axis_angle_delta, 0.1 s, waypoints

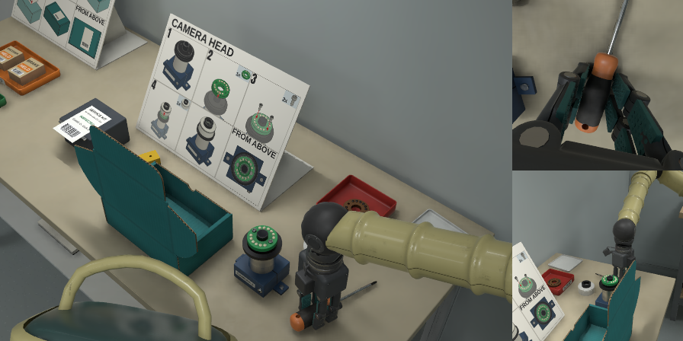R 577 59 805, 0 -1 -100, -43 -90 1, 32. Camera -58 -207 1832, 60 39 -70, 54 -84 1

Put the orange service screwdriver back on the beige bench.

position: 0.2 -0.3 2.1; rotation: 0.00 0.01 -1.00 9.6; gripper: 2.3
